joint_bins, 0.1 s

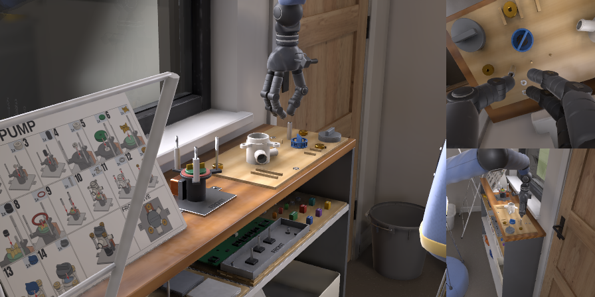R joints 127 43 -125 116 -71 20 89, 691 -264 957, 0 1 -100, 35 93 1, 18, tips 0 -21 176, 15 19 178, -15 20 178. Torso joints 579. Camera -174 1274 1427, 54 -78 -32, -82 -57 0

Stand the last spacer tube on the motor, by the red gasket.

128 130 128 128 127 127 127 29 128 128 128 128 128 128 128 128 128 128
